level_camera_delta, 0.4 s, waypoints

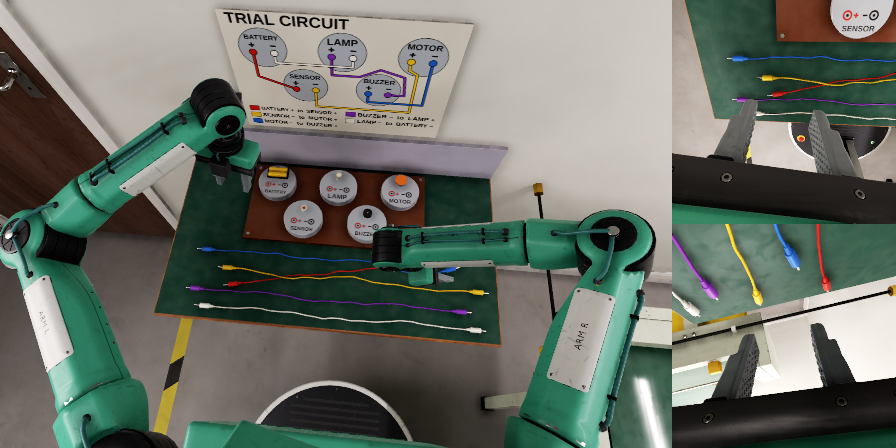R 250 931 322, 71 71 6, 2 -11 99, 46. L -212 745 442, -10 99 -7, 96 7 -28, 46. Camera 1047, 0 91 42, 100 1 0

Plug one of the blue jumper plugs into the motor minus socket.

R501518507497492497500 L472574487482543522500
